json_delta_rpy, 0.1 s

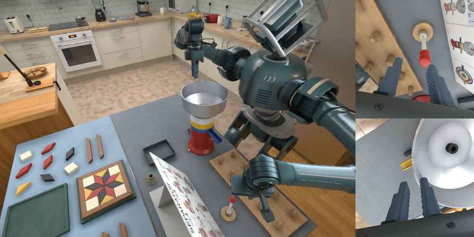R 313 -197 392, 3 9 -100, 26 96 9, 18. L 436 303 189, -11 -17 -98, 82 -57 1, 38. Base. Camera 751 469 779, -35 -69 -64, -88 47 -4

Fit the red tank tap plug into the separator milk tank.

{"right": {"position": {"x": 5.2, "y": -14.7, "z": -9.6}, "rotation": {"roll": -0.4, "pitch": 0.2, "yaw": 0.0}}, "left": {"position": {"x": 2.0, "y": -7.0, "z": -1.6}, "rotation": {"roll": -1.3, "pitch": 0.8, "yaw": 1.2}}}
